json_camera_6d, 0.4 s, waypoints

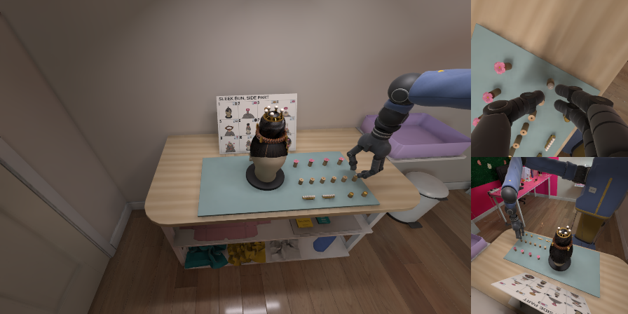R 530 54 799, 0 75 66, 48 58 -66, 18, tips 0 -21 176, 15 19 178, -15 20 178. Base. Camera 658, -1 -75 -66
{"arm": {"position": [0.530, 0.054, 0.799], "rotation": [0.877, -0.318, 0.361, 0.481, 0.581, -0.657], "gripper": 0.018, "thumb": [0.000, -0.021, 0.176], "index": [0.015, 0.019, 0.178], "middle": [-0.015, 0.020, 0.178]}, "base": [0.000, 0.000, 0.000]}

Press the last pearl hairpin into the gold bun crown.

{"arm": {"position": [0.533, 0.063, 0.810], "rotation": [0.877, -0.318, 0.361, 0.481, 0.581, -0.656], "gripper": 0.018, "thumb": [0.000, -0.021, 0.176], "index": [0.015, 0.019, 0.178], "middle": [-0.015, 0.020, 0.178]}, "base": [0.000, 0.000, 0.000]}
